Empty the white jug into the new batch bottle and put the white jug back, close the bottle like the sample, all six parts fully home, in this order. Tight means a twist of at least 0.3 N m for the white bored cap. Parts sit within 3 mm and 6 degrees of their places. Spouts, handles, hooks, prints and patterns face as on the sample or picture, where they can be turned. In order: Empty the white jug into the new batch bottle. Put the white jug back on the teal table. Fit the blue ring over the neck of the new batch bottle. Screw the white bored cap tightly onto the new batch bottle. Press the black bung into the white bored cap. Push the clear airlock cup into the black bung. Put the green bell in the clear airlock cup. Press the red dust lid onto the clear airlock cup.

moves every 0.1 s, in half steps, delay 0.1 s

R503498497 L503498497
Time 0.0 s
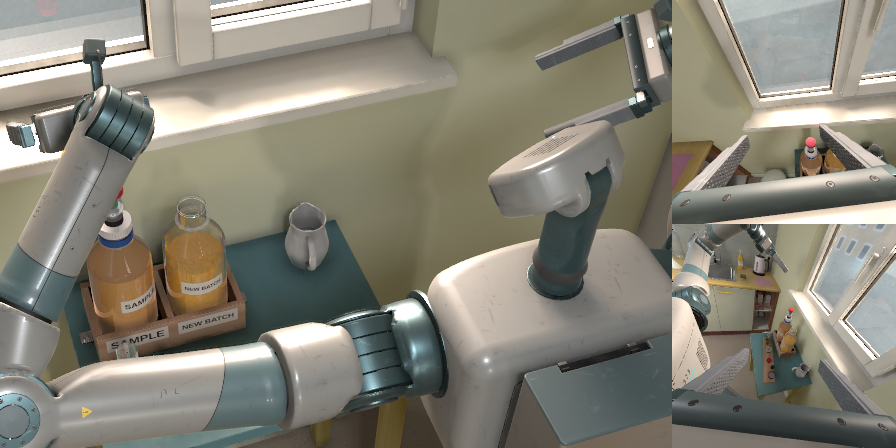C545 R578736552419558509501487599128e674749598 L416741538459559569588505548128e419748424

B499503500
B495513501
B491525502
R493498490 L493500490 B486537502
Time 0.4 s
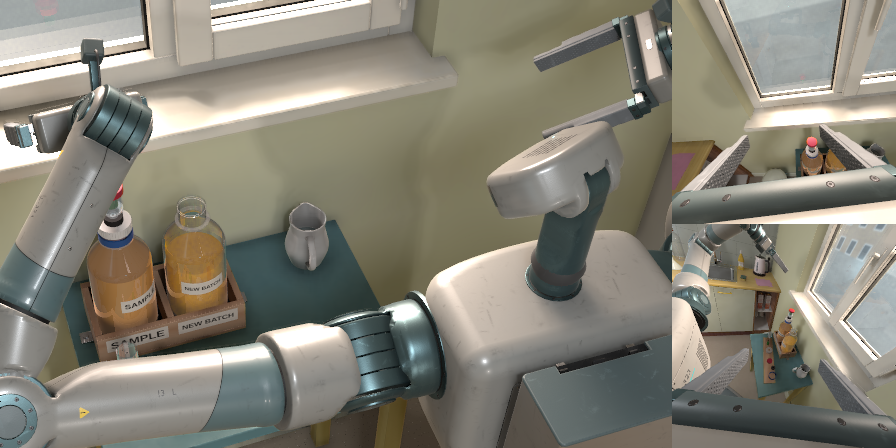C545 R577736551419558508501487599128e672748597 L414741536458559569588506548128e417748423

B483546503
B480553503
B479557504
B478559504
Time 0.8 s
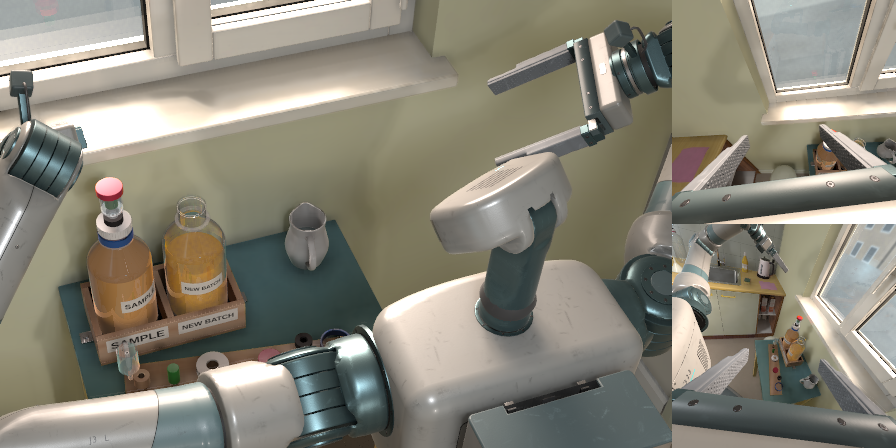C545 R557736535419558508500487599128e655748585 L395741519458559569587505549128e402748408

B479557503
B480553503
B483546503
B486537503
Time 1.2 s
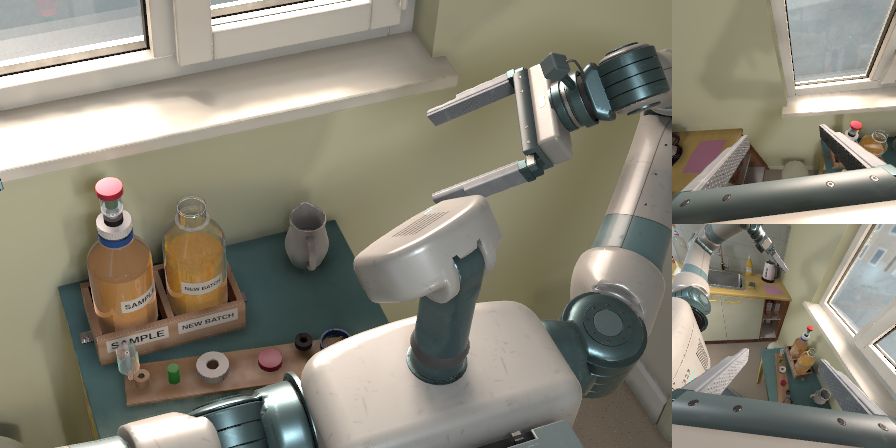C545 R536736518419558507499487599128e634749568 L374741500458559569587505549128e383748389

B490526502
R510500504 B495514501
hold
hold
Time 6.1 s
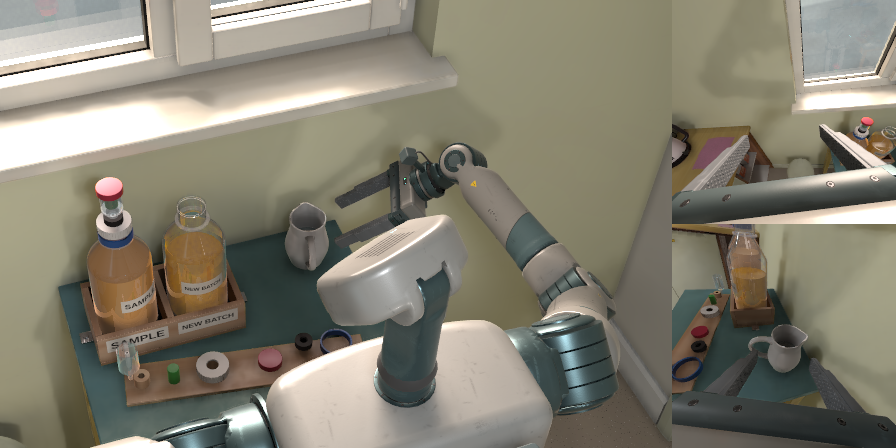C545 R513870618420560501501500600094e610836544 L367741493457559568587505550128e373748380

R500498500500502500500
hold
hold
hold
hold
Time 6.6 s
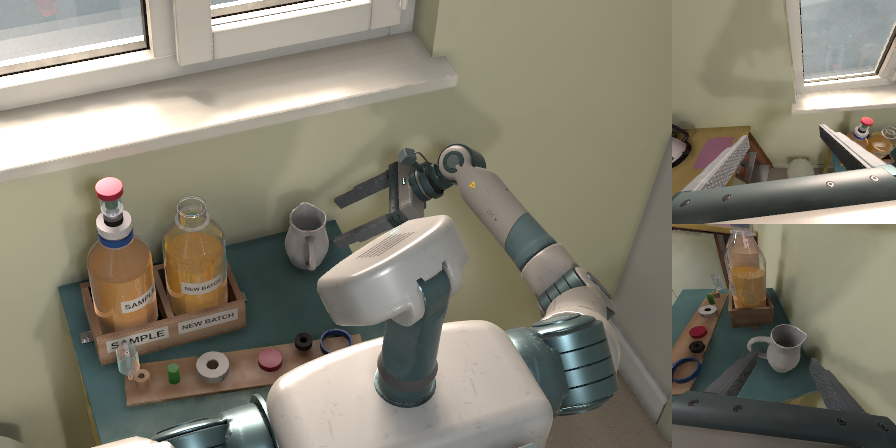C545 R513870618420560501502500600094e609836544 L367741493457559568587505550128e373748380

hold
R504496499
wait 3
R492508497
R479518498
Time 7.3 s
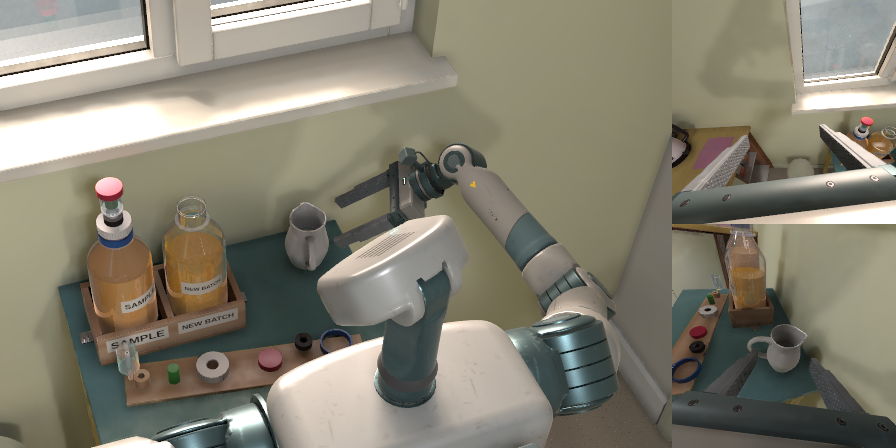C545 R513870618420560501502500600094e610836544 L367741493457559568587505550128e373748380

R458534500500498500500
R442544501
R435552499
R434552498
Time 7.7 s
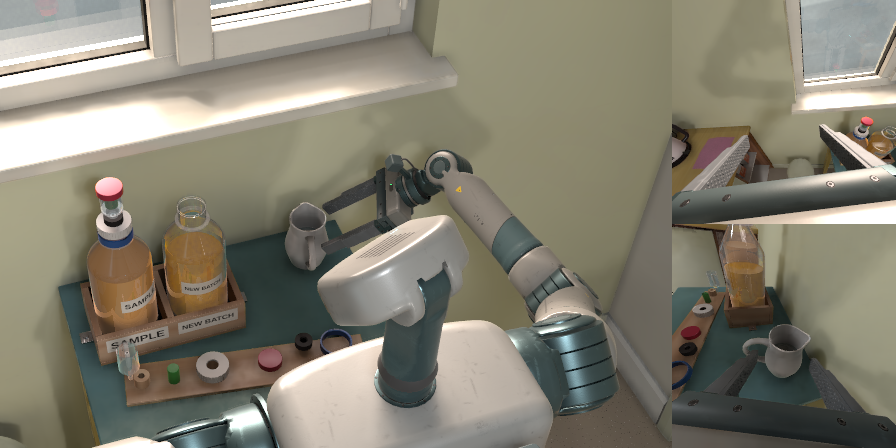C545 R506876619420560501501500600094e604838545 L367741493457559568587505550128e373748380

R443542499
R453534498
R463526500
R472522500
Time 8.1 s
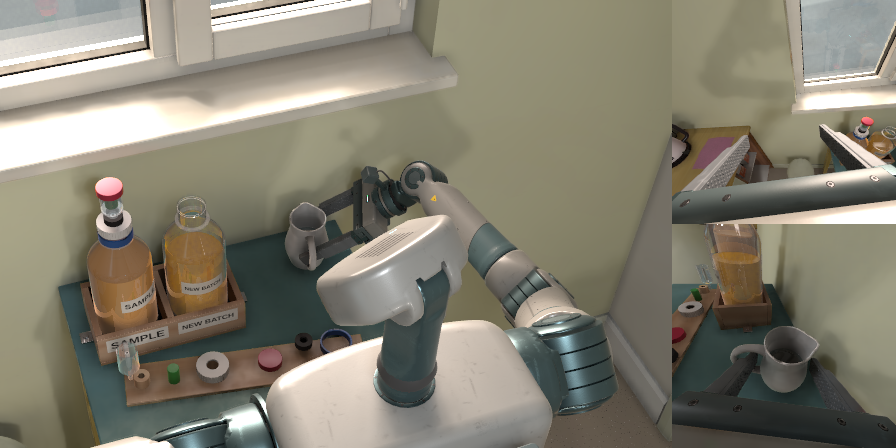C545 R497883619420560501501500600094e595839545 L367741493457559568587505550128e373748380

hold
hold
R499500499
hold
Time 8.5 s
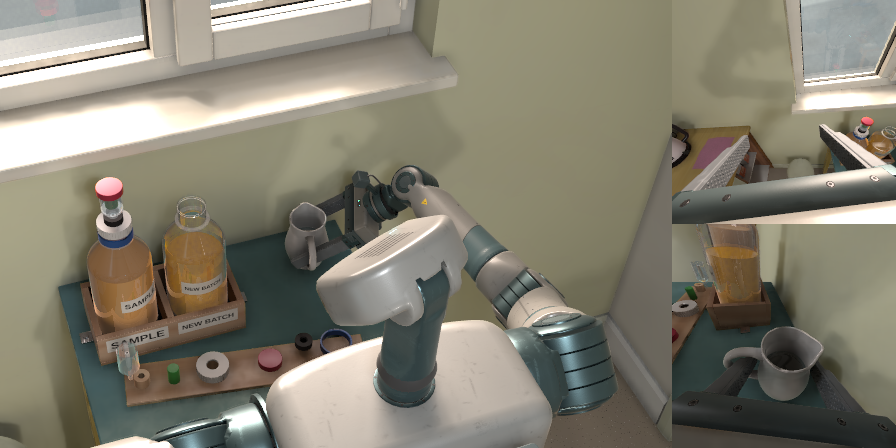C545 R494885619420560501501500600094e591840545 L367741493457559568587505550128e373748380

R501498499500500500476
hold
hold
hold
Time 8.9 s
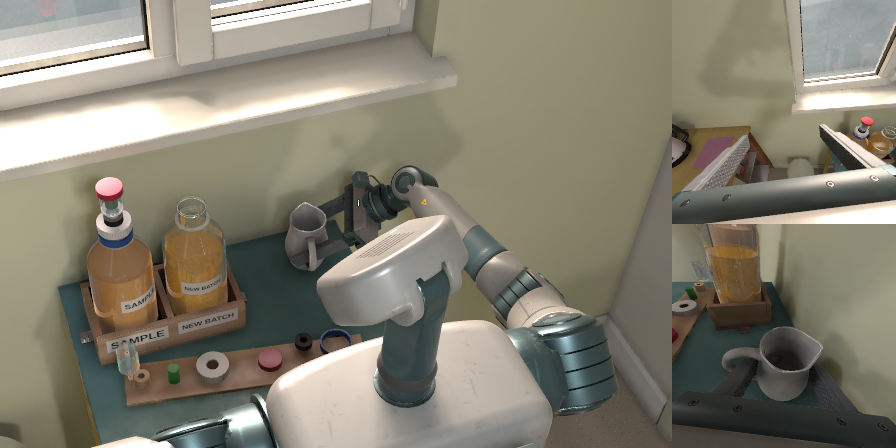C545 R494885619420560501501500600083e591840545 L367741493457559568587505550128e373748380

hold
hold
R501480499
R500460492499502501500
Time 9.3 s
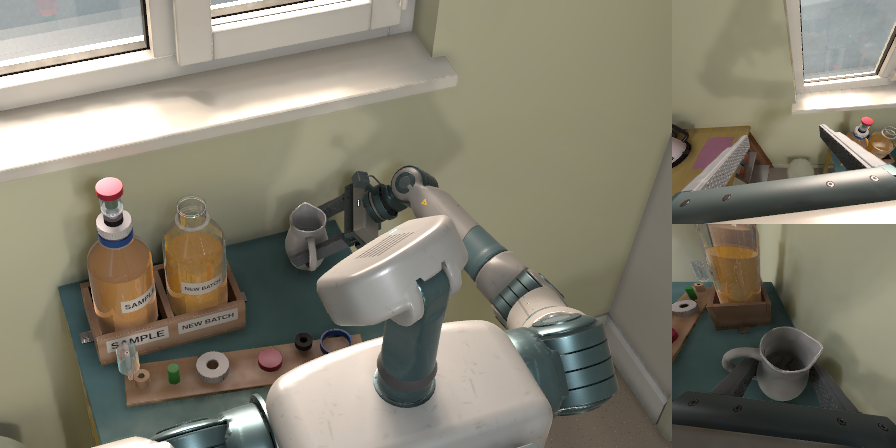C545 R494885619420560501501500600083e591840545 L367741493457559568587505550128e373748380

R495428474496508501500
R489408449493512501500e541506488
R482396425490514501500e544512482
R474398411489516503500e537514481
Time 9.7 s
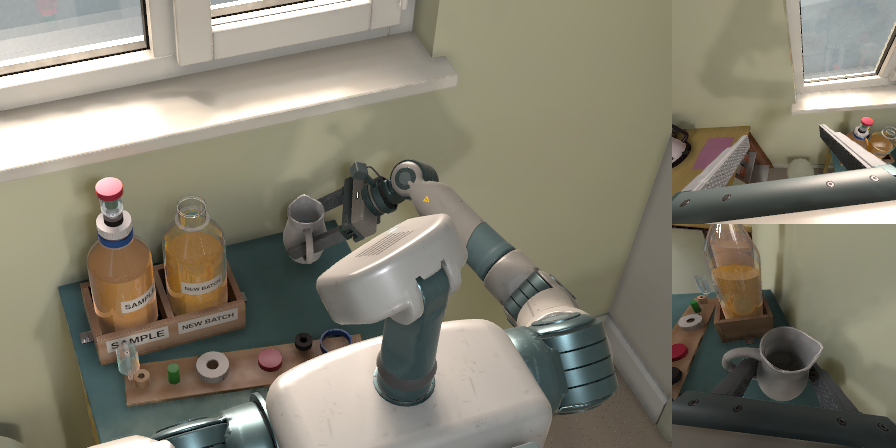C545 R492875614421561503506503600083e596840545 L367741493457559568587505550128e373748380

R468402405486516503500
R461408401486516503500
R456412398486516503500
R450416398486516503500
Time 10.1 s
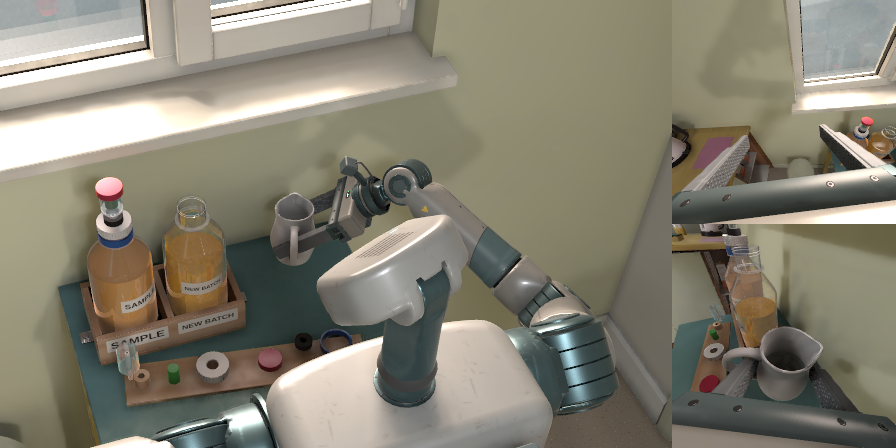C545 R486860599421561507516510598083e602842541 L367741493457559568587505550128e373748380

R444420398486516503500
R440422399487516504500
R433428400487518504500
R426432402486518503500e417518495
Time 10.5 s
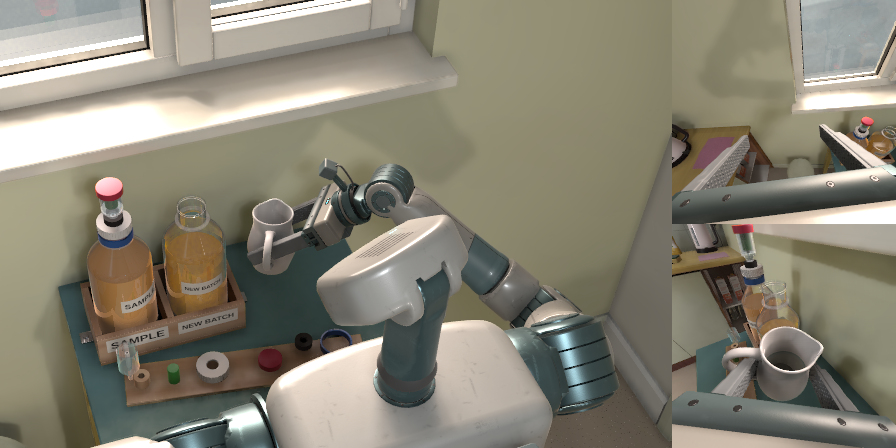C545 R477847582421560510525517595083e599844540 L367741493457559568587505550128e373748380

R419436406486518503500
R412440413487516501500
R403448418487516501500
R396452425487516501500
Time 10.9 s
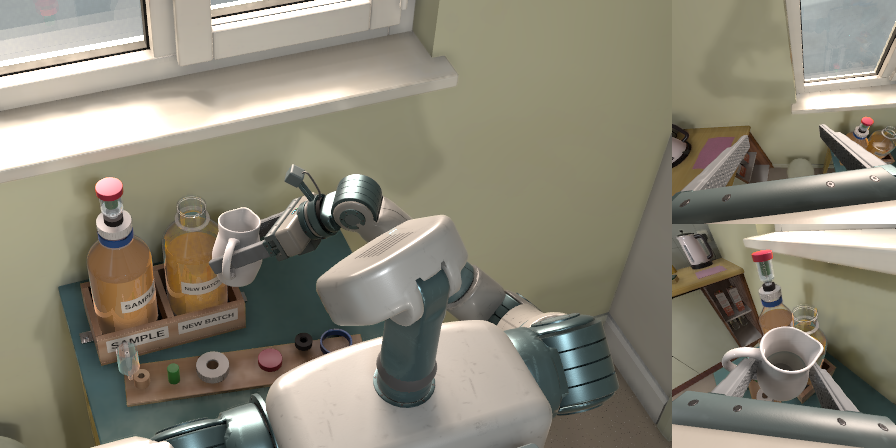C545 R463838567422561514534524591083e584846540 L367741493457559568587505550128e373748380

R387460440486516503500
R384468456487516504500
R401474485484514504500
R428476509480512505500
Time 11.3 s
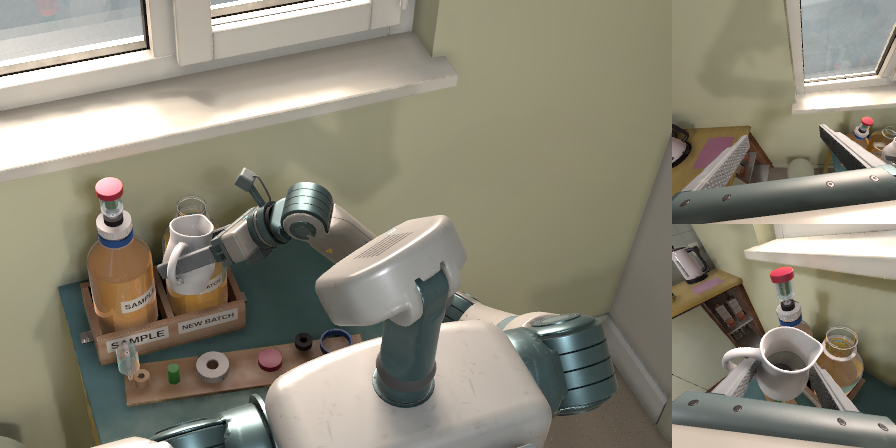C545 R444832558423561516542531585083e563846538 L367741493457559568587505550128e373747380

R462480521472508508500
R487482521465504512500
R503484517462502515500
R508484514463502514500
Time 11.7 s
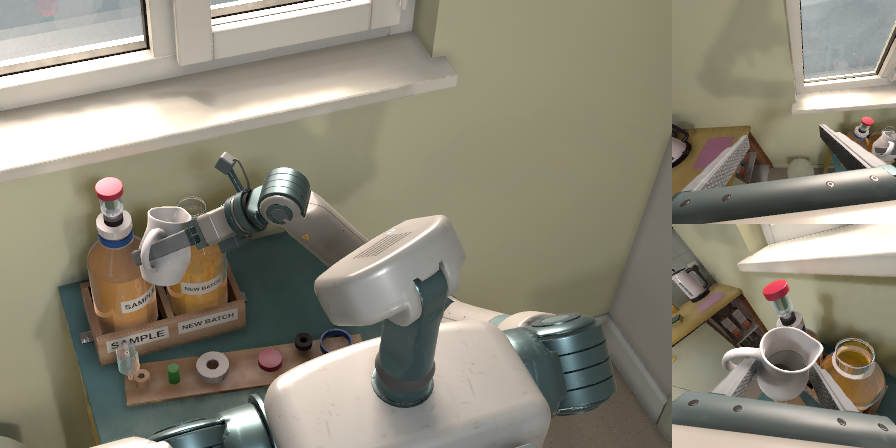C545 R436830561420560509544547577083e553843537 L367741493457559568587505550128e373747380

R508484511469502511500e494506491
R507486507477502508500
R504490501486500506500
hold
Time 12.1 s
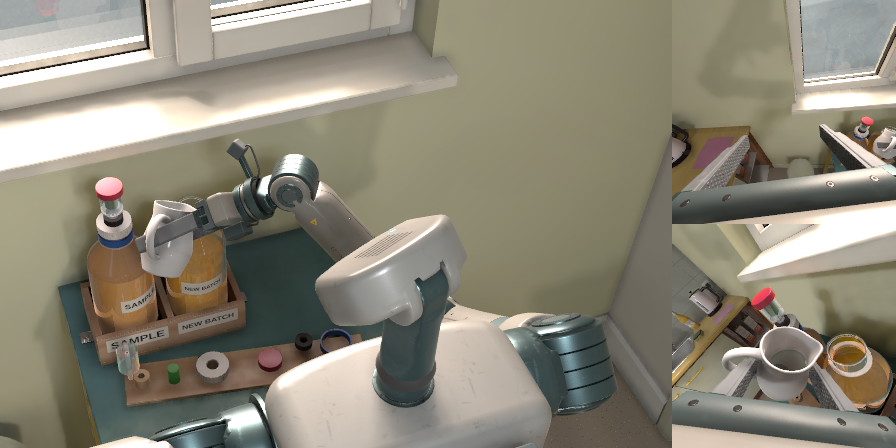C545 R437828563417556500541562567083e553844536 L367741493457559568587505550128e373747380

hold
R504494499
hold
hold
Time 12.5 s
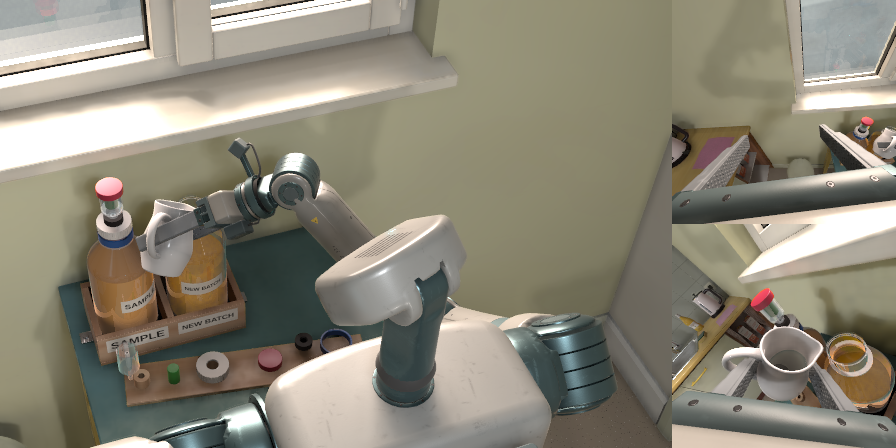C545 R437828563416555499541563566083e553845536 L367741493457559568587505550128e373747380

R503494500491500503500
R501492501483500505500
R501488501474500508500
R503486503473500510500
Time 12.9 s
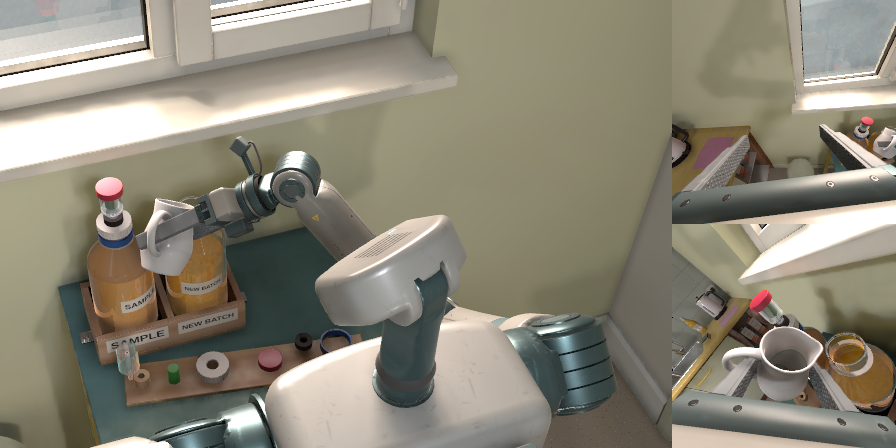C545 R437828563416554496540567562083e553845536 L367741493457559568587505550128e373747380

R504484501472502511500
R504484501473502510500
R504484501477500508500
R504484501482500507500
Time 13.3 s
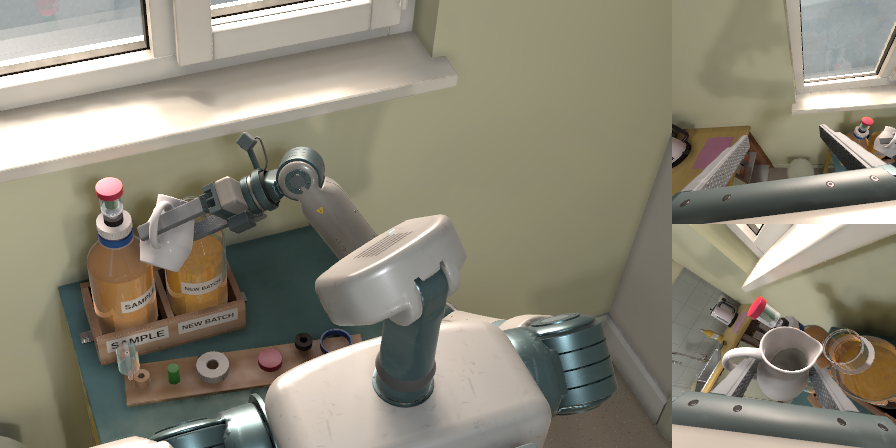C545 R437826564413547488536578551083e552846534 L367741493457559568587505550128e373747380

R504486501483500505500
R504486501483500505500
R504488499483500505500
R504488499484500507500
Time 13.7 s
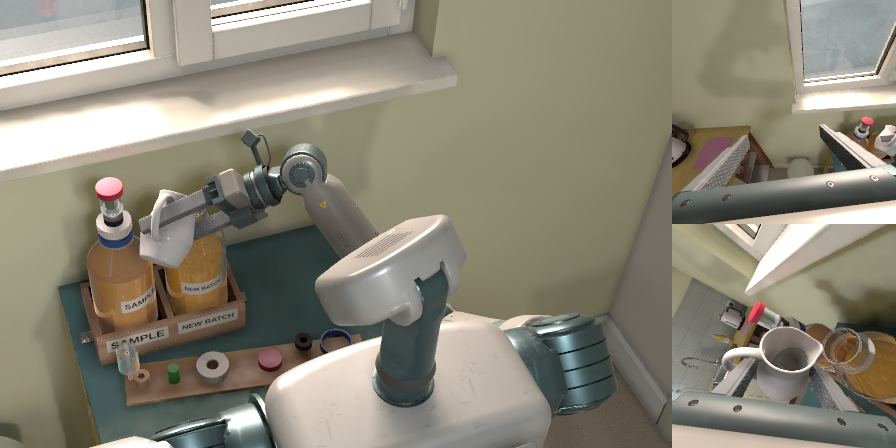C545 R437824564411543483533584543083e551846534 L367741493457559568587505550128e373747380

R504486499484500507500
R503484500484500507500
R503484500483500505500
R503484500483500505500
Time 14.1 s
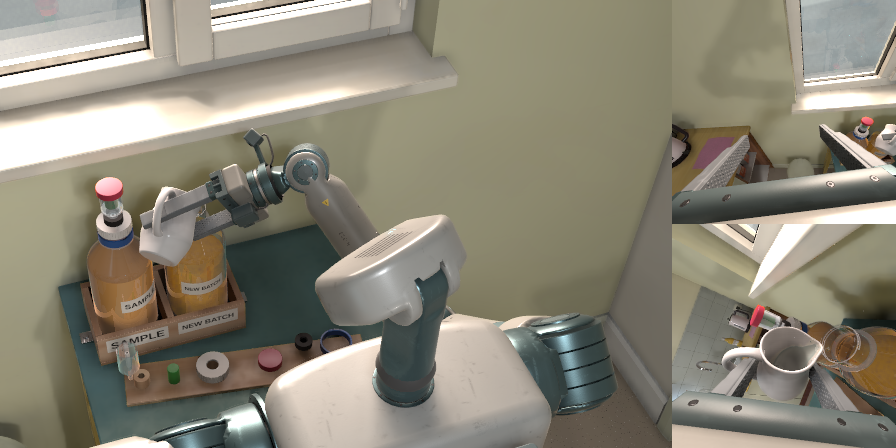C545 R437823564410539480530589535083e551846533 L367741493457559568587505550128e373747380

R504486499484500507500
R504486499486500506500
R504486501486500506500
R504484501483500505500
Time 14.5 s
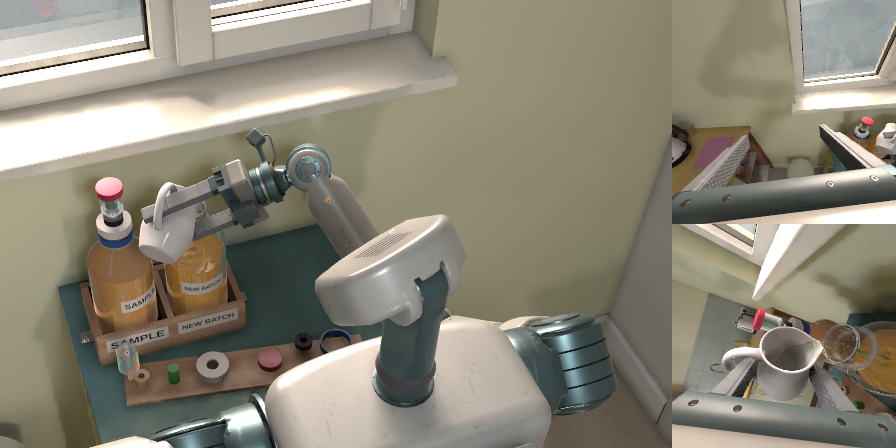C545 R437821565409534476527592527083e550847532 L367741493457559568587505550128e373747380

R504486501483500505500
R504486501484500507500
R504486501484500507500
R504484501484500507500e486502491
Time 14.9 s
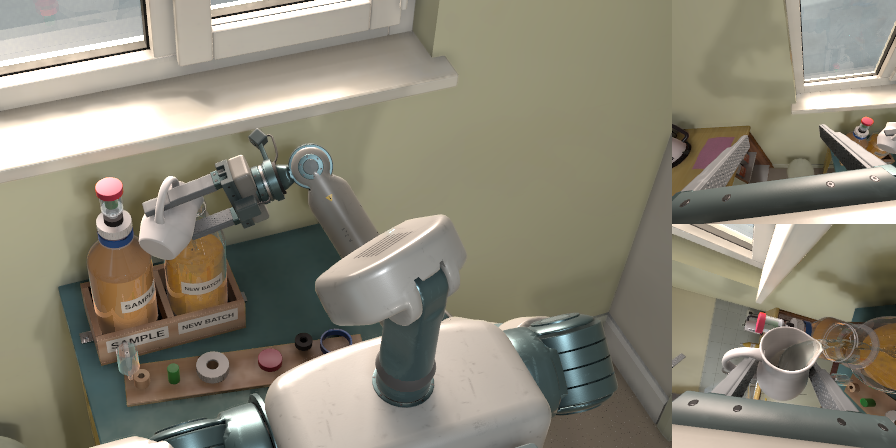C545 R437820565408529473524595518083e549847532 L367741493457559568587505550128e373747380

R503484500483500505500
R504486501484500504500
R504486501484502504500
R506486503486500506500
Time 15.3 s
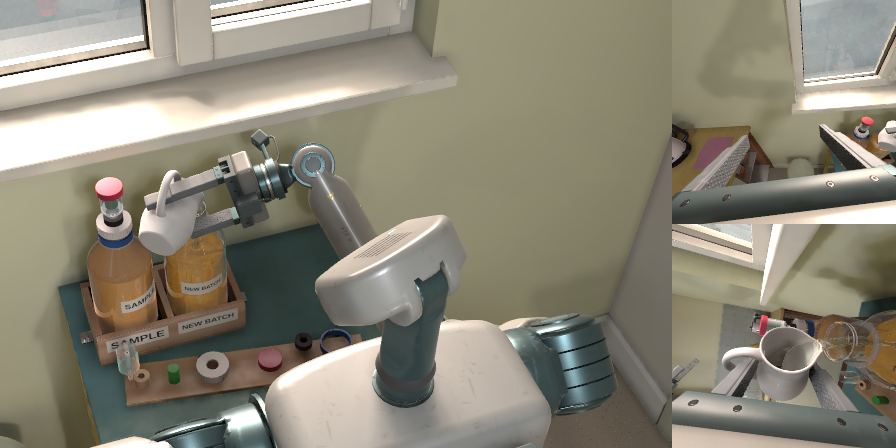C545 R437818566407523471522597509083e547847531 L367741493457559568587505550128e373747380

R506486503484500507500
R506486503484500507500
R504486501483500505500
R503486503483500505500
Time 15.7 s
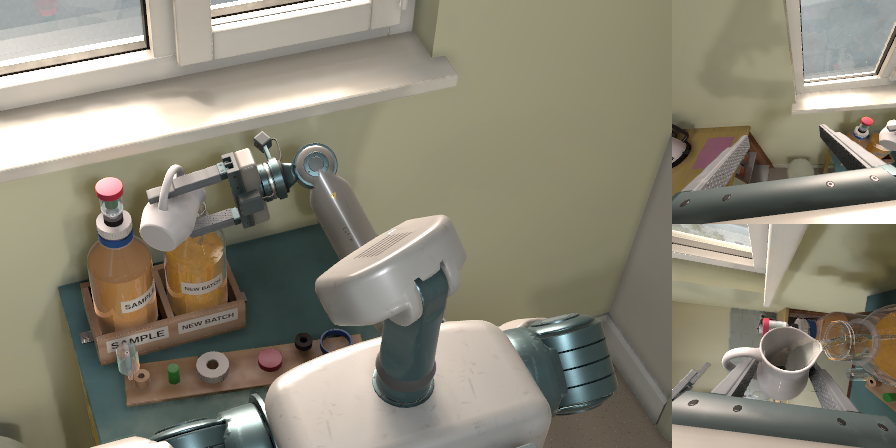C545 R438816566406518469518598500083e547848530 L367741493457559568587505550128e373747380

R504486504484500507500
R504486504484500507500
R507486504486500506500
R506486503484500504500
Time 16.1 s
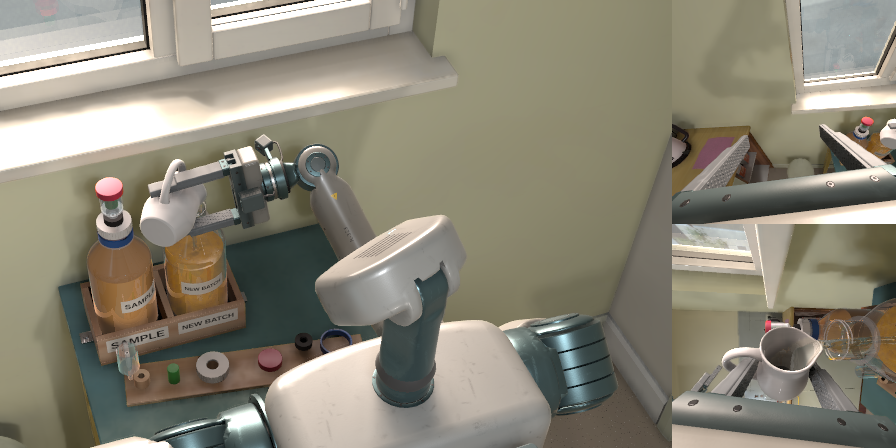C545 R438815567406512468515598491083e546848529 L367741493457559568587505550128e373747380

R506486506484500504500
R506486506483500505500
R506484509482500507500
R506484509480500508500
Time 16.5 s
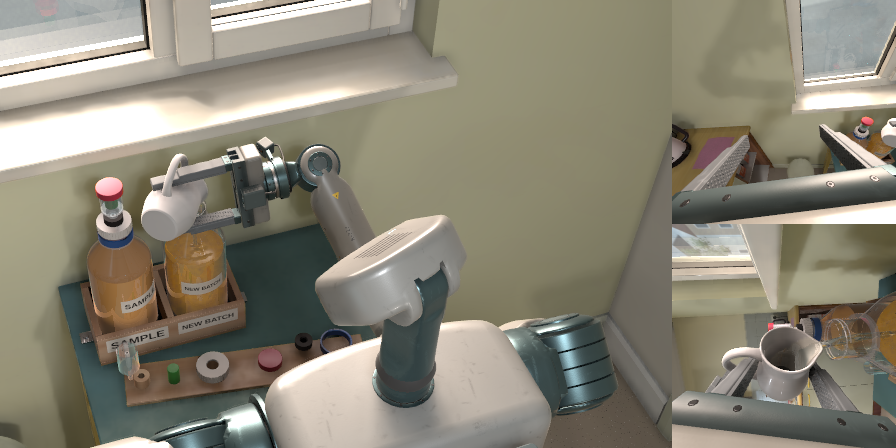C545 R438813568406506467513598482083e545848528 L367741493457559568587505550128e373747380

R507484510480500508500
R507484510477502508500
R508484511477502508500
R507482513476500510500
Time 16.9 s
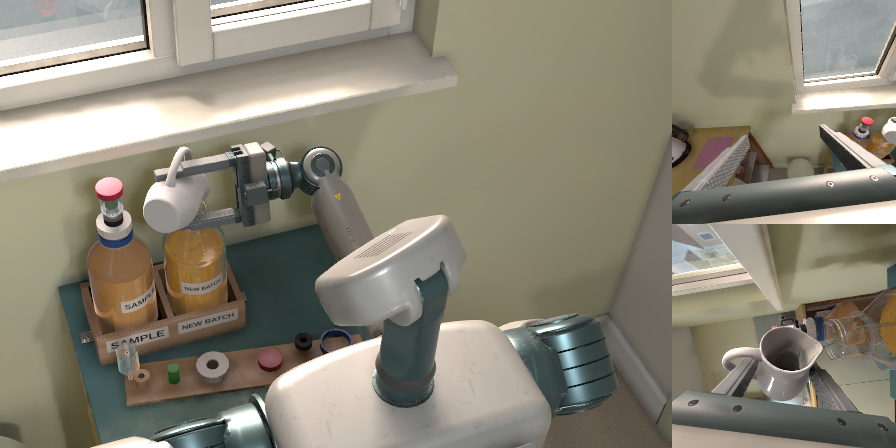C545 R439811570406498467508595470083e544848527 L367741493457559568587505550128e373747380

R508482514474500508500
R508482517473500510500e483498491
R510484518472500511500e483500489
R511484520469500511500e483500489
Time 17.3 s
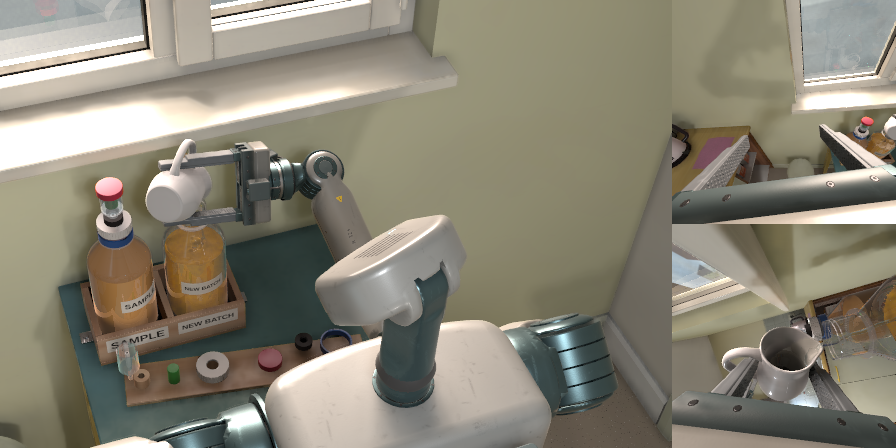C545 R440809573406488468504590457083e543849526 L367741493457559568587505550128e373747380

R510486518473500510500
R510486516477500508500
R506490509486500506500
hold
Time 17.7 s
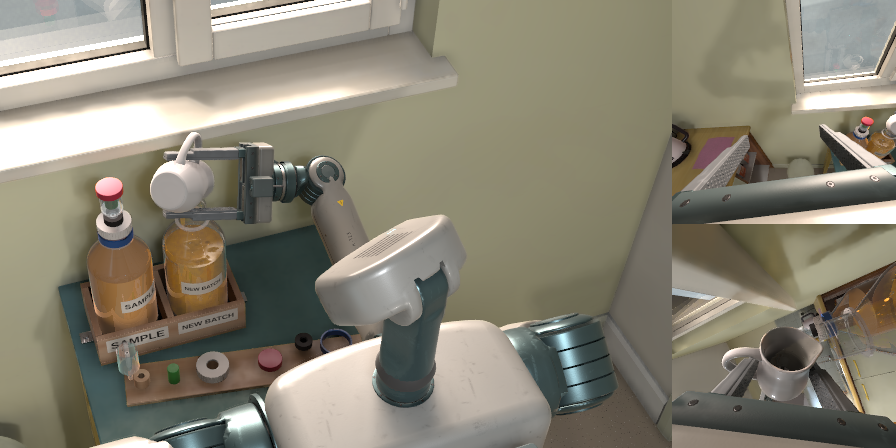C545 R441807576407479471499583444083e541849524 L367741493457559568587505550128e373747380

hold
hold
hold
hold
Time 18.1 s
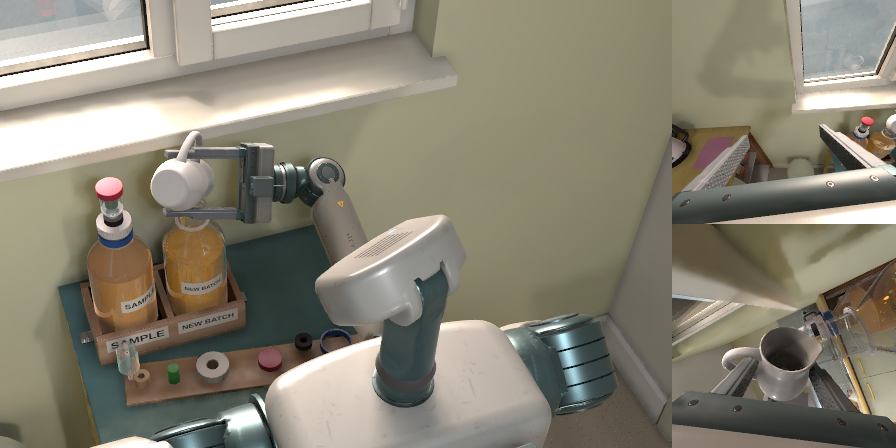C545 R441807576407477471498581442083e540849524 L367741493457559568587505550128e373747380

hold
hold
R501498493509500497500
R499502484517500495500
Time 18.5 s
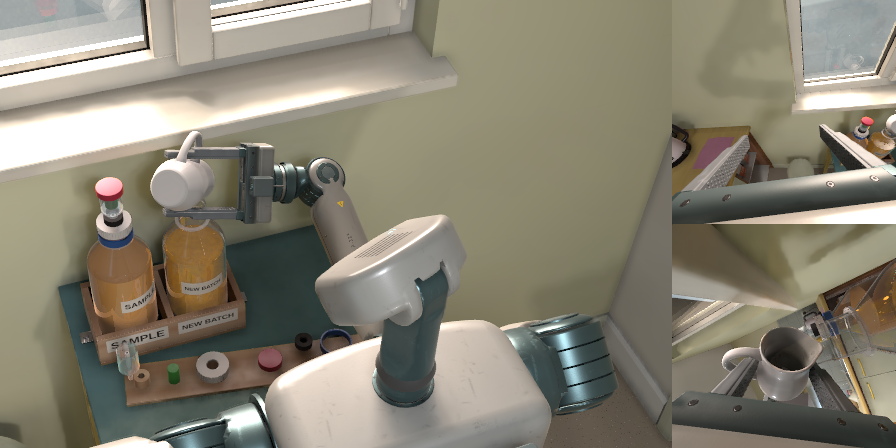C545 R441807576407478471498582442083e540849524 L367741493457559568587505550128e373747380

R496508476530500490500
R495512472538500488500
R495518469544500485500
R495520469547500485500
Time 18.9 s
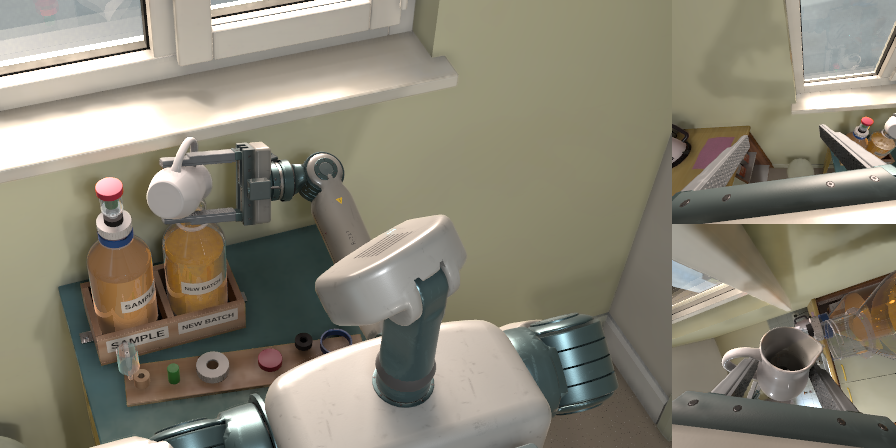C545 R440809573406488468504590457083e542849525 L367741493457559568587505550128e373747380

R493522470547500485500
R495522472547500485500e510494513
R496524476547500485500e508494514
R496524479547500485500e508494514
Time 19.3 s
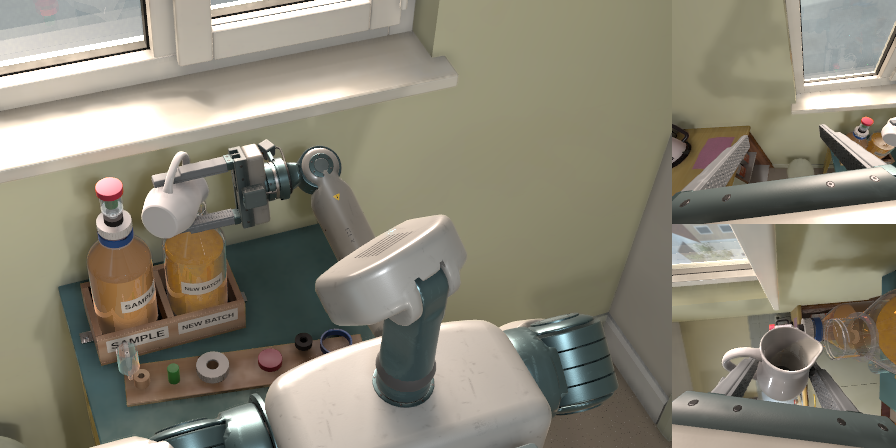C545 R438813568406506468512598482083e545848528 L367741493457559568587505550128e373747380

R499522476547498485500
R506516475547496488500
R537512475547494491500
R569512482547490493500
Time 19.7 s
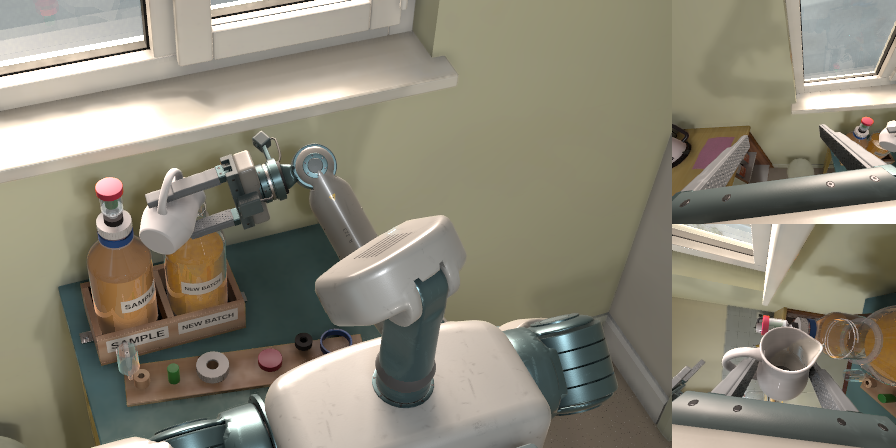C545 R438817564407523471521597509083e547848530 L367741493457559568587505550128e373747380

R596520501547488496500
R604530521545486498500e579504523
R603540539545484498500e578498525
R599548552547484496500e575494525
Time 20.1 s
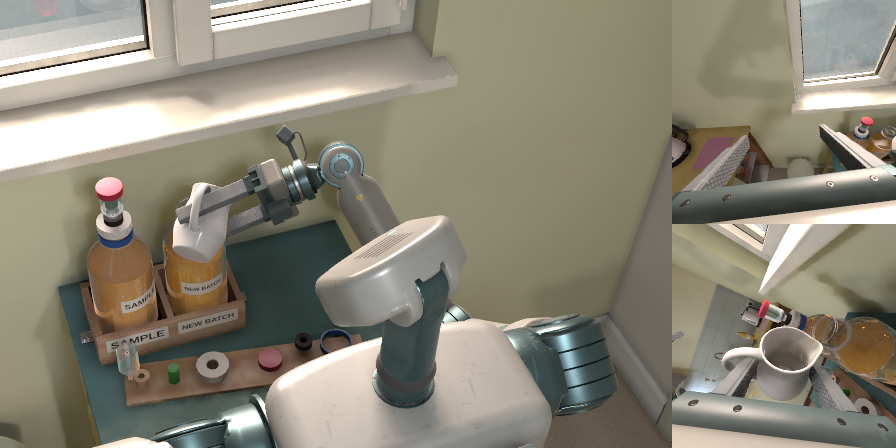C545 R452821565410533473522590537083e559849533 L367741493457559568587505550128e373747380

R591552559547486496500
R584556563547486496500
R580560567547486496500
R576562569547486496500
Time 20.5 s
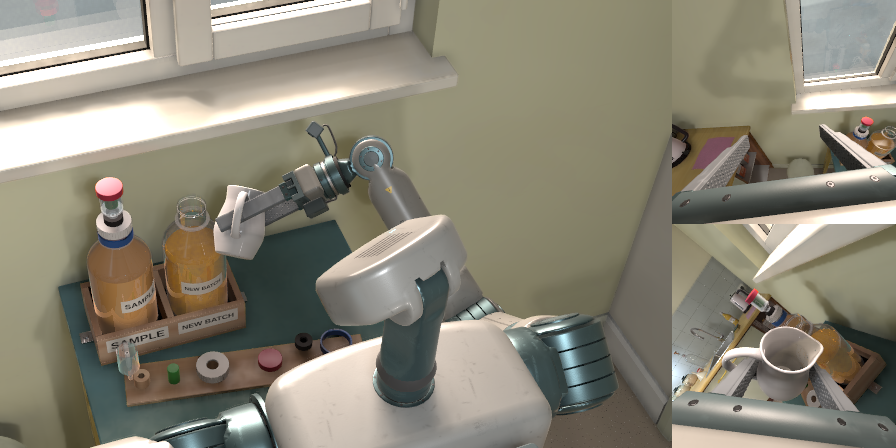C545 R467831575413542475520577561083e571848537 L367741493457559568587505550128e373748380

R570566571548486495500
R564568574550488496500
R560572576548488498500e538492507
R557574578547488496500e531494506
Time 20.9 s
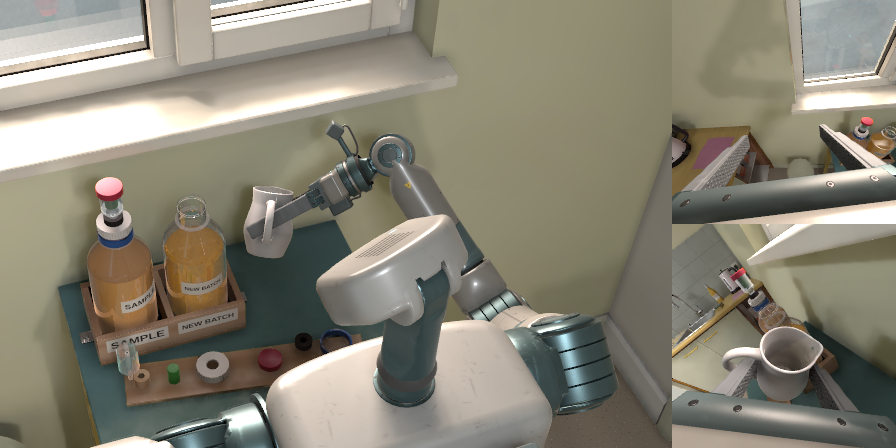C545 R478842587416550481516556581083e581846540 L367741493457559568587505550128e373748380

R553576577547486496500
R549576578548486495500
R543578578550486496500
R539580577550488496500
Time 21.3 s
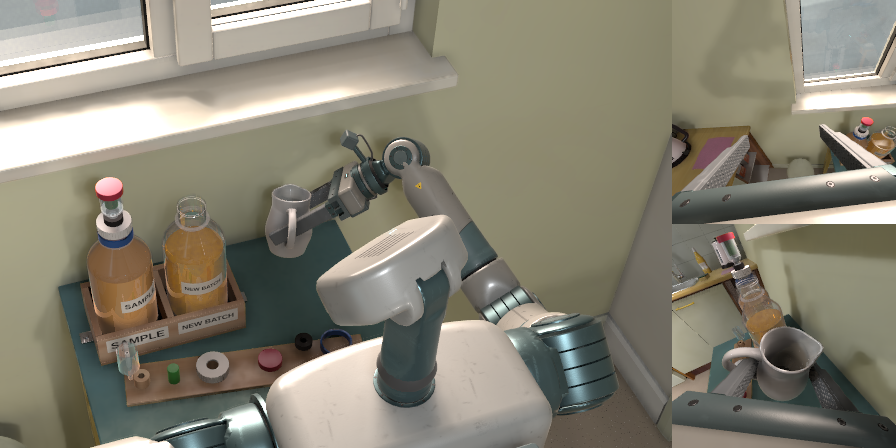C545 R486855600418556489509532594083e586845541 L367741493457559568587505550128e373748380

R537584575548488498500
R532586572545488498500
R528586565533492496500
R521582555520496497500
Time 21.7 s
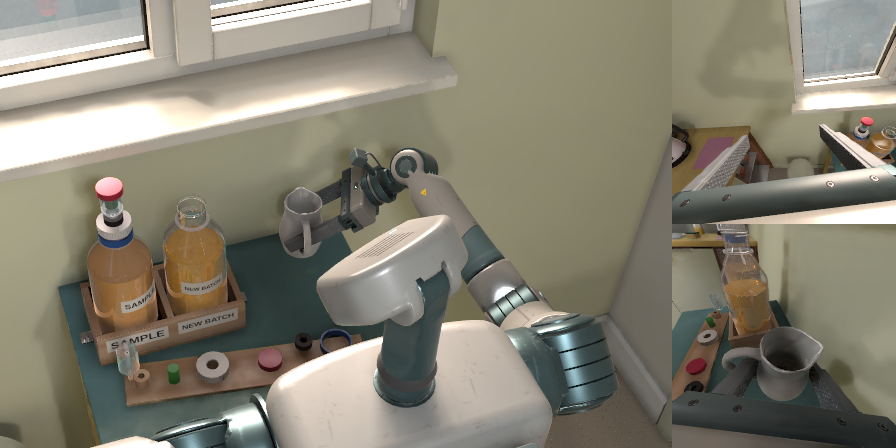C545 R491870613419559498502506600083e589844541 L367741493457559568587505550128e373748380

R514570537
R508556520e475500500
R504542507
R504532501
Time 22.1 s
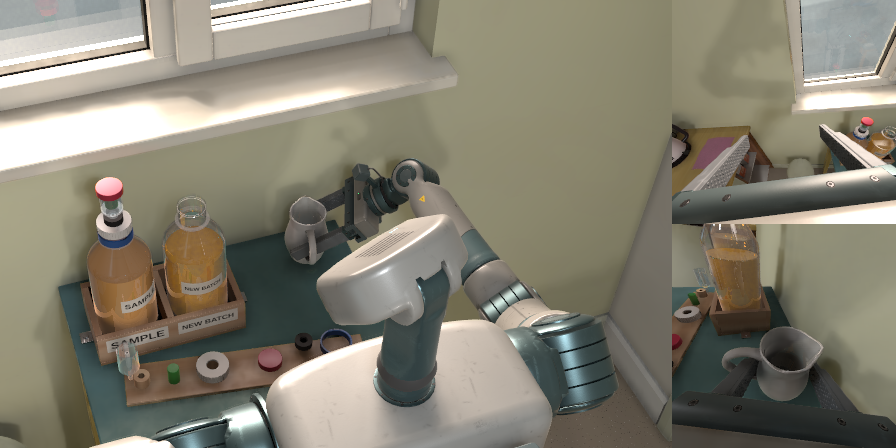C545 R493882619420560501501500600083e586844542 L367741493457559568587505550128e373748380

hold
hold
hold
R501498499500500500511
